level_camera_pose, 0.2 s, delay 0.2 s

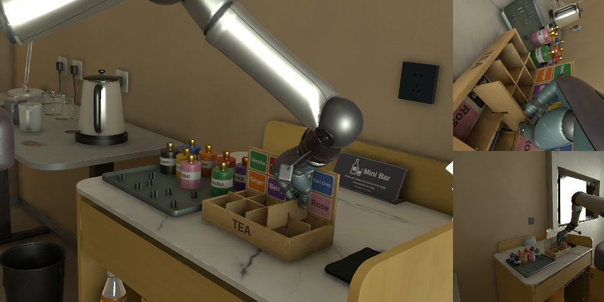R 151 340 952, 30 89 36, -67 -7 74, 0, tips 15 39 124, 24 52 126, 5 53 125, -9 40 58, -20 38 54. Base. Camera 417, 1 25 97, 100 -5 0
R538585488530589536433493574000t500500500i500500500m500500500r500500500l500500500 B500500500

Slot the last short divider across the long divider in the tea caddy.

R538590488t503520492i497489496m500492496l500501500
